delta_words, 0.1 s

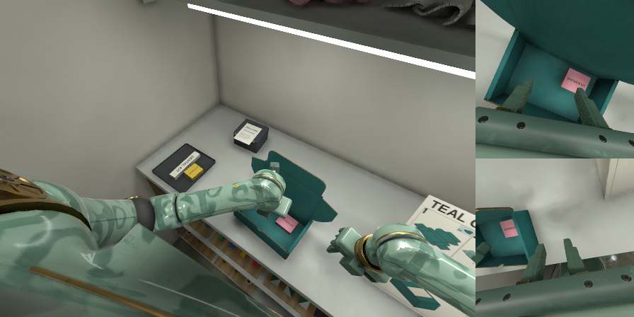R 258 575 162, -9 96 25, 71 24 -67, 30. L 105 599 310, 21 93 29, 86 -4 -50, 69. Base. Camera 1551, 0 76 65, 100 0 0

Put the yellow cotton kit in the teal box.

R right 0 tipaway 0 L left 52 up 5 away 38 tipnear 2 ccw 15 tipleft 1 open 3 B500500500
